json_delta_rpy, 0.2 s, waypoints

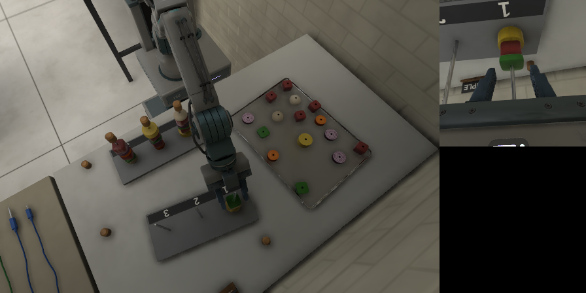R 716 -126 90, 59 -10 -80, 16 99 0, 51. Base. Camera 804 -213 712, -35 20 -92, 51 86 -1

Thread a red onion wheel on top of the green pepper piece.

{"arm": {"position": {"x": -3.3, "y": 0.6, "z": 40.6}}}
